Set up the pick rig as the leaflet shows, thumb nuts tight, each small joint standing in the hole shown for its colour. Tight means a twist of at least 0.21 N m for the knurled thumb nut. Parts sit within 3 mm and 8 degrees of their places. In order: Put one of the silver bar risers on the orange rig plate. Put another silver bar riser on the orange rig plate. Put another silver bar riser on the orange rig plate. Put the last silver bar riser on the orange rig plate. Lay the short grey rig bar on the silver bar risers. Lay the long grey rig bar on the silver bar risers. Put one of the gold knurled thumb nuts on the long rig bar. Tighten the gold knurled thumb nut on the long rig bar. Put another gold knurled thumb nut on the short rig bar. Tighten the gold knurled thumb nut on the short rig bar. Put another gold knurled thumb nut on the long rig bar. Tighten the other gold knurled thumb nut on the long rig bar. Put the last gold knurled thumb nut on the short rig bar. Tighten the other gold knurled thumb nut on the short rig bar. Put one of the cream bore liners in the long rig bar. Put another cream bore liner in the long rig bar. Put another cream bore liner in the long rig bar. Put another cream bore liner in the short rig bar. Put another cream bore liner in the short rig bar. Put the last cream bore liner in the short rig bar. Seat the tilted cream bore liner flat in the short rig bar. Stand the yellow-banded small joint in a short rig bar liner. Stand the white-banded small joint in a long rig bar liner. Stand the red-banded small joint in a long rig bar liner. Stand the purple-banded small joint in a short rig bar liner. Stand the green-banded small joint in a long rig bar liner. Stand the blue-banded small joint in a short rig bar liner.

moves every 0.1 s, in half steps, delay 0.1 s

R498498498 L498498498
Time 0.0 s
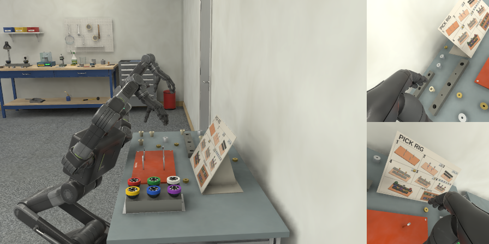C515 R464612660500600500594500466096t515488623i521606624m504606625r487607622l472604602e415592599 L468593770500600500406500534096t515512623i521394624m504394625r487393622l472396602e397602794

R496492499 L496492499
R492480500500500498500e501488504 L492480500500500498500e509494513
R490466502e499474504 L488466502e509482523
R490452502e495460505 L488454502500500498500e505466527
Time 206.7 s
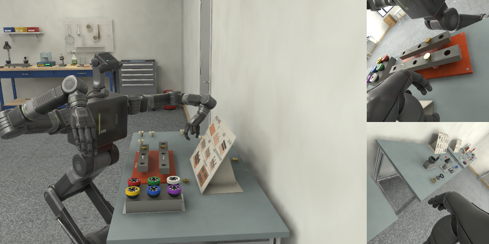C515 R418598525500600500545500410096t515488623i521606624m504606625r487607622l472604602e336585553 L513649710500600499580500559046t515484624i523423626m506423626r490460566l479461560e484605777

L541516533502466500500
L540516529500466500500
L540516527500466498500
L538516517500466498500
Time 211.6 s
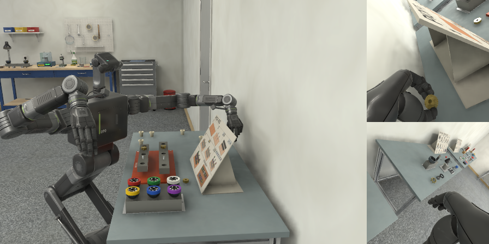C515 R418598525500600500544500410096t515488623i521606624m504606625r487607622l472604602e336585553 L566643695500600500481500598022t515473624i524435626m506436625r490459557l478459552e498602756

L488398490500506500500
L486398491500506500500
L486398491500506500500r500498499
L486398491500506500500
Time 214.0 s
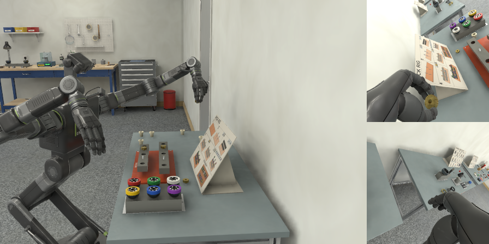C515 R422598526500600500567500425096t515488623i521606624m504606625r487607622l472604602e336585532 L516597723500600500465500594022t515473624i524435626m506436625r490457556l478459551e445584759

B487484521
hold
L509504504500500502500
hold
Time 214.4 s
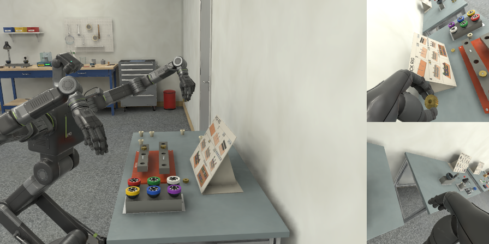C515 R423598526500600500572500430096t515488623i521606624m504606625r487607622l472604602e337585526 L503597730500600500459500591022t515473624i524435626m506436625r490457556l478459551e429584760

hold
hold
hold
hold
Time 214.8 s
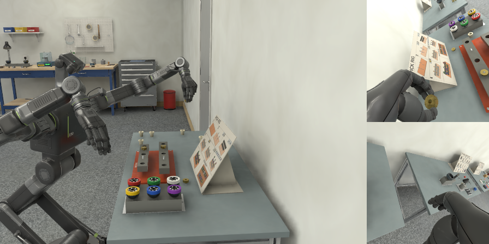C515 R424598527500600500572500430096t515488623i521606624m504606625r487607622l472604602e337585526 L504598730500600500459499591022t515473624i524435626m506436625r490457556l478459551e430584760

hold
hold
L495500497500496500500
L493502493500492498500t503482495
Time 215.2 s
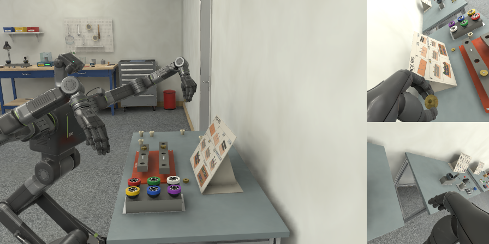C515 R424598526500600500572500430096t515488623i521606624m504606625r487607622l472604602e337585526 L504598730500600501459499591022t515473624i524435626m506436625r490457556l478459551e429584761

L491506485500484498500
L489512478498476500500
L486518468498468500500
L483522465500464500500
